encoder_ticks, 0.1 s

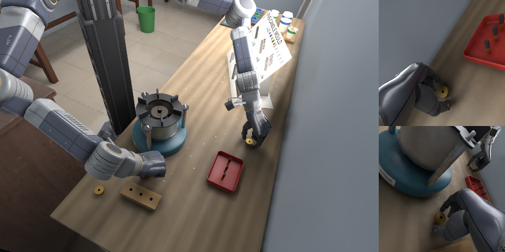R joints 29 65 -86 52 105 -66 -79, 551 -103 15, 0 0 -100, -4 100 0, 21, tips 15 22 125, 15 72 125, 6 44 74, -10 40 66, -22 39 59. L joints 46 74 -107 68 53 -38 47, 628 280 16, 0 0 -100, -100 -4 0, 21, tips 15 -21 125, 15 -72 126, 6 -43 74, -10 -40 66, -22 -39 60. Torso joints 589. Base. Camera 847 -221 649, -48 41 -77, 55 83 10
2375,2787,1065,2642,3244,1295,1144,21,15,22,125,15,72,125,6,44,74,-10,40,66,-22,39,59,2567,2893,825,2821,2649,1612,2578,21,15,-21,125,15,-72,126,6,-43,74,-10,-40,66,-22,-39,60,589,0,0,2048

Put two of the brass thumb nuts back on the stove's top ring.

2375,2786,1065,2641,3244,1295,1143,14,15,27,125,15,66,125,6,44,74,-10,40,66,-21,39,59,2567,2893,826,2820,2650,1611,2578,14,15,-27,125,15,-66,126,6,-44,74,-10,-40,66,-21,-40,59,588,0,0,2048
